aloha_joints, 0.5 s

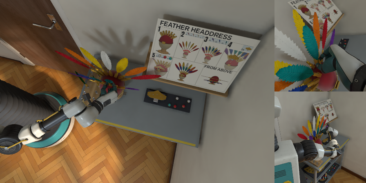R joints 24 52 70 81 -43 36, 589 -534 314, 56 67 -49, 75 -66 -5, 1, tips 15 35 124, 16 57 125, 7 45 63, -10 43 56, -22 42 51. Torso joints 449. Base. Camera 467 -831 1171, 21 19 -96, 69 -72 1
[0.414, 0.900, 1.216, 1.413, -0.743, 0.630, 0.01, 0.015, 0.035, 0.124, 0.016, 0.057, 0.125, 0.007, 0.045, 0.063, -0.010, 0.043, 0.056, -0.022, 0.042, 0.051, 0.449, 0.000, 0.000, 0.000]

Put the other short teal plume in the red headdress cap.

[0.388, 0.877, 1.236, 1.346, -0.701, 0.678, 0.00, 0.016, 0.046, 0.121, 0.018, 0.046, 0.121, 0.007, 0.044, 0.063, -0.010, 0.043, 0.055, -0.022, 0.041, 0.051, 0.449, 0.000, 0.000, 0.000]
